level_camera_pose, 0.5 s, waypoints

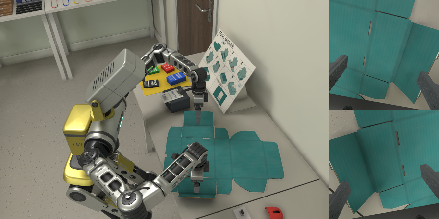R 67 1087 783, 2 97 22, 9 -22 97, 110. L 100 1087 1147, -2 97 -22, 9 22 97, 110. Base. Camera 1187, -4 67 74, 100 6 0
R517772446502597522509478597110 L525772537498597478509522597110 B500500500

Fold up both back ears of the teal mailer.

R532777446502597522509478597072 L540777534498597478509522597075 B501500500
